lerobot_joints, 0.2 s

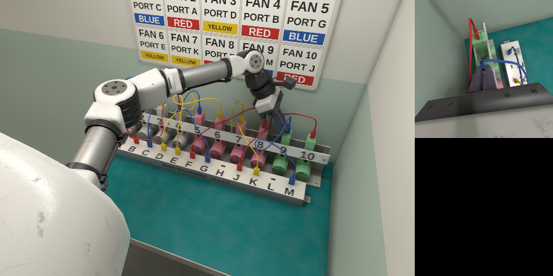R joints -26 95 92 67 59 68 -128, 877 -204 171, 1 -55 -83, -100 -4 1, 7. Torso joints 644. Base. Camera 186 -260 691, 69 31 -65, 40 -92 -1
{"j1.pos": -26.2, "j2.pos": 94.6, "j3.pos": 91.7, "j4.pos": 66.8, "j5.pos": 58.8, "j6.pos": 68.4, "j7.pos": -127.9, "grip.pos": 6, "t1.pos": 644.1, "forward.pos": 0.0, "left.pos": 0.0, "turn_left.pos": 0.0}

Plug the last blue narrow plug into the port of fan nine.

{"j1.pos": -26.2, "j2.pos": 94.7, "j3.pos": 91.7, "j4.pos": 66.8, "j5.pos": 58.8, "j6.pos": 68.5, "j7.pos": -127.9, "grip.pos": 19, "t1.pos": 644.5, "forward.pos": 0.0, "left.pos": 0.1, "turn_left.pos": 0.0}
